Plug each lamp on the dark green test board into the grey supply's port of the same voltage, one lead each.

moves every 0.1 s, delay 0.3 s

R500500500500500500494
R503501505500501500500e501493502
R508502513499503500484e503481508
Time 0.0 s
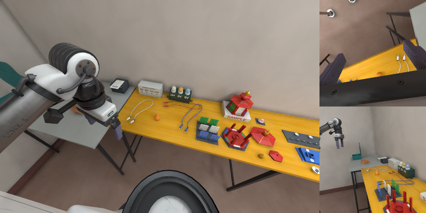C547 R452586302492600497412494547110e415560230

R514504523498508501500e506468519
R518505532496516502490e507465534
R520506535495523504500e505475547
R520507534494528505492e503488553
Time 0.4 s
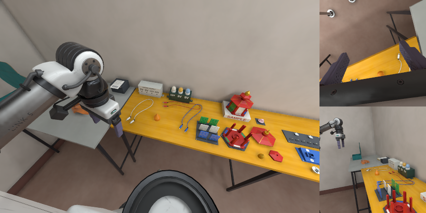C547 R454587304492600497413495548096e416556232

R519507532495530505500e504497553
R518507531495530506491e507498550
R517508531496530507500e509498546
R518508532497531508492e511498544
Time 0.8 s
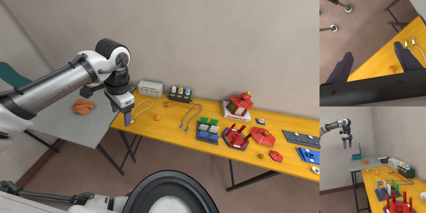C547 R462590319485599492435496576078e418546249

R518508532497531508500e512500542
R518509531498530508491e513501538
R518509531499530508500e513501533
R518509531500530508492e513501529
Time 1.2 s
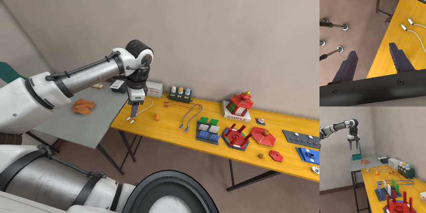C547 R470593332472596496473496596061e422545269

R518509531501531509500e512502526
R518510531502531509491e510503522
R518511531503531508500e508504518
R518511531504531507493e506505514
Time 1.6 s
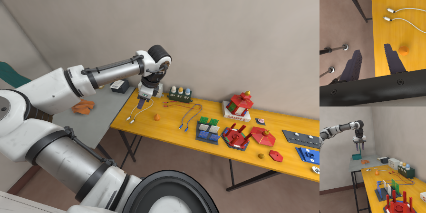C547 R476596343463593506511498599044e428545284

R518511531505531507500e504506510
R518512531506531507500e501508507
R518512531506531506500e499511505
R517512530507531505500e497511501
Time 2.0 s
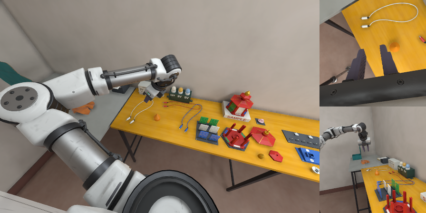C547 R483601356459587527553499585028e432547292

R517513530508531504500
R517513530508531504500
R518515532508528503500
R519517535507525502500
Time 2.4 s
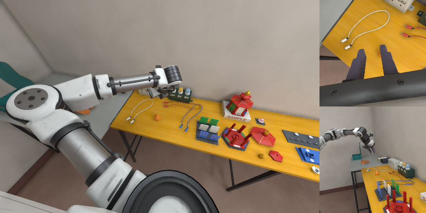C547 R492606370470580552587500549028e432551294

R518517532505518500500
R513514524503509499500
R508509514501503499500
R503503506
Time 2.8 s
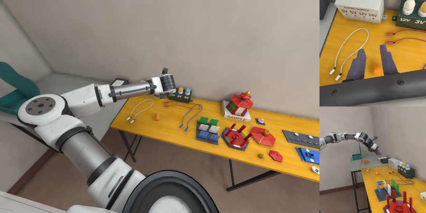C547 R498612382488574567599501517028e430558295

hold
hold
R504509503500499500500
R509519506500496500500
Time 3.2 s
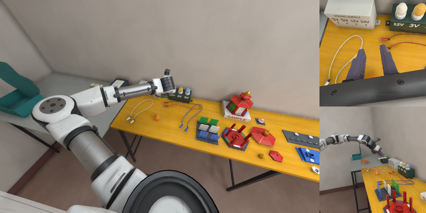C547 R502616389494572569600500508028e431562299

R513527509498487499500
R514529510496477499497e535512540
R514527509494471498500e543512543
R513524508494468498500
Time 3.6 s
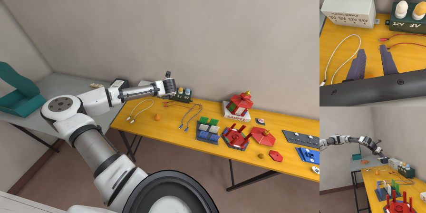C547 R504620391492572569599500512028e433565302

R511522508494466497500
R511522508495466497500
R512523508495467496500
R512522508496467495500
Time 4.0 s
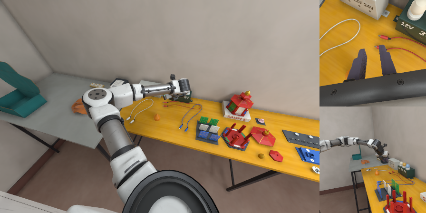C547 R510631394468578554586500551025e449570318

R511522509497467495500
R511522509497467495500e542519514
R509525509498468495500e540518511
R506526510499471495500e535519507
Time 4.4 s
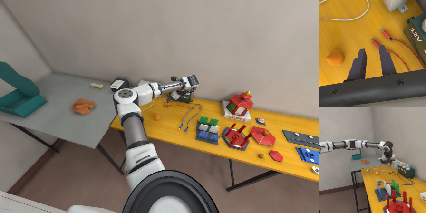C547 R514639397454583532557500582025e467580329

R499525508500480496500e519516502
R493519505500490498500
R492511502500497499500
hold
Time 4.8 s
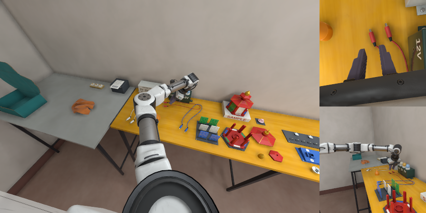C547 R518649401451587508515500599025e484588333

hold
hold
R495505500500499500500
R490510501
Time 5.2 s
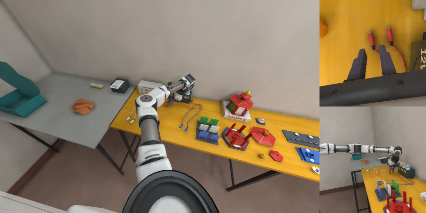C547 R516654402452588503506500600025e485591333

R485515501501499500500
R485515501501499500500
R489513500
R494510500
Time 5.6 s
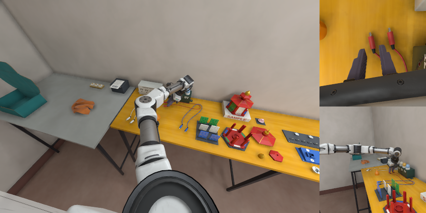C547 R513657403452588502505500600025e484592333

R498506500
hold
R500501500500500500475
hold
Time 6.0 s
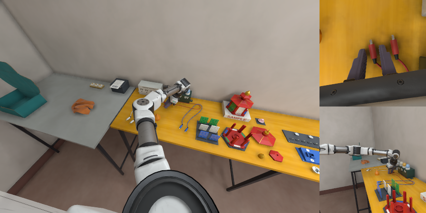C547 R509662403452588503504499600025e482595332

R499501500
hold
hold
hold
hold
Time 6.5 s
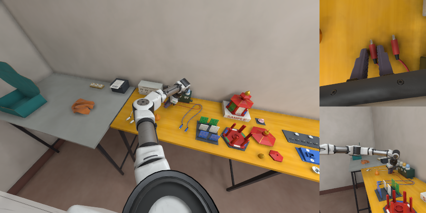C547 R509662402452588502504500600018e482595332

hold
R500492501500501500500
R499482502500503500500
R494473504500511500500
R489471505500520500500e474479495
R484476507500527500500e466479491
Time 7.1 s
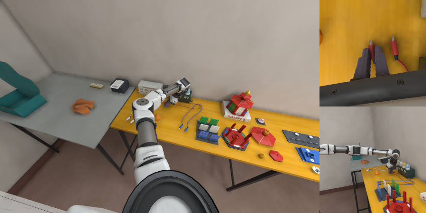C547 R509660403452588503505499600010e481594332

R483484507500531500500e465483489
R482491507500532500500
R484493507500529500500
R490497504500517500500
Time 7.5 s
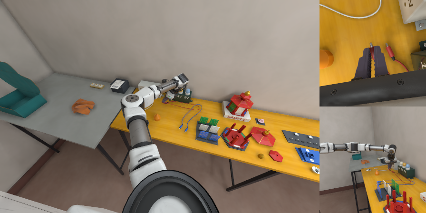C547 R505651405454588515529499596008e472587330

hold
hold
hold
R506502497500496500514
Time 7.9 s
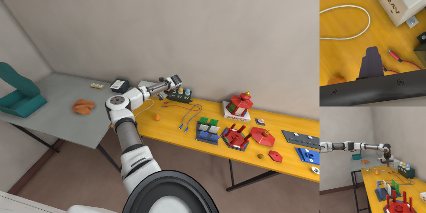C547 R499648407463588530563500578000e460585325

R513504495500490500526
R519507494500481500500
R520509493500473500500
R520510492499469500500
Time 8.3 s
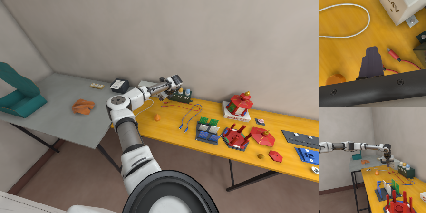C547 R500649407462588529560500580000e460585325

R519510492499470500500
R518510493500477500500
R515509495500486500500e521504505
R509506497500494500500
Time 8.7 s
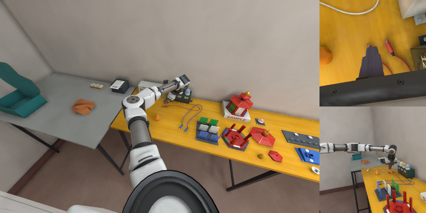C547 R508652404454588512526500596000e473589330

hold
hold
R499500500500500500500
hold
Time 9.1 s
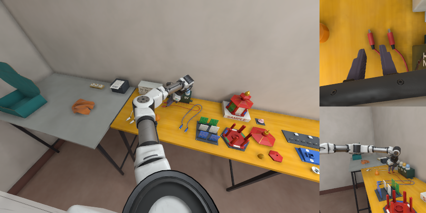C547 R513655402452588504509500600026e482591333

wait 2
R495504500
R490510501500499500500
R486514501
R485515501500499500500
R489513500500499500500
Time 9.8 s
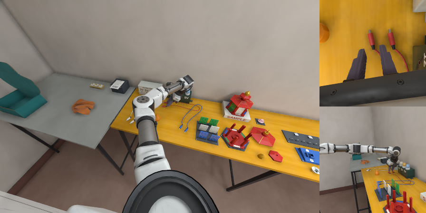C547 R513655402452588504508500600026e482592333

R494510500
R498505500
hold
R500500500
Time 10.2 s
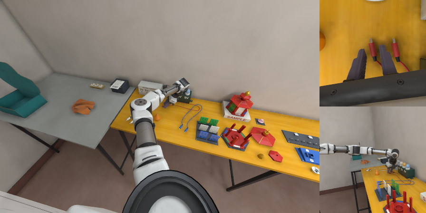C547 R507661402452588503507500600026e479595331

R500500500500500500474
hold
hold
R500501501
hold
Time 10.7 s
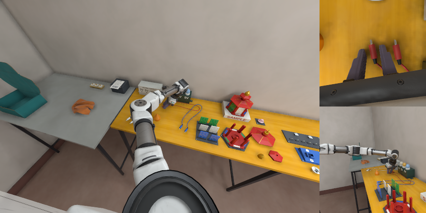C547 R506663402452588503507500600026e479595331

hold
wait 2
R500492500500501500500
R499482501500503500500
R495473503500511500500
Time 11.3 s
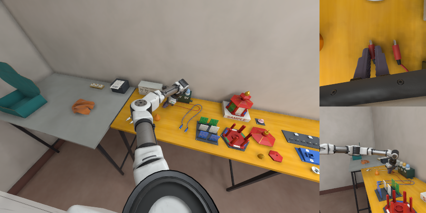C547 R506663402452588503507500600010e479595331

R490471505500520500500e474479494
R485477507500527500500
R484484507500530500500
R483491508500532500500
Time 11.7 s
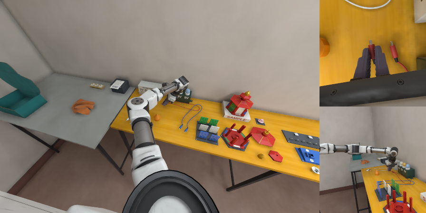C547 R505655403453588508517500599010e476592331

R482493508501532500500
R481495508500532500500e465491481
R481496508500532500500e467490480
R481498509500532500500
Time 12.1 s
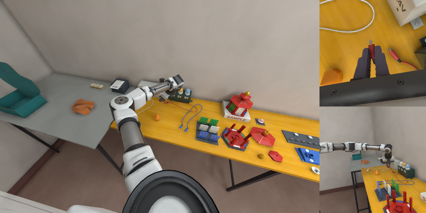C547 R499649406460588527557500582010e463586326

R481499509501532500500
R482500509501532500500
R481500509500531500500
R481501509500531500500
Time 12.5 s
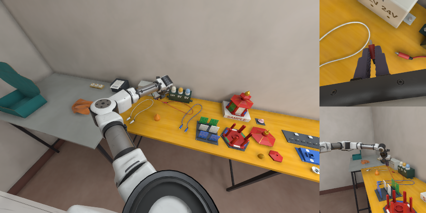C547 R491647410476588542587500549010e449582318

R481502510500532500500
R482505513501530500500
R484508516501526500500e498508497
R491511517500518500500
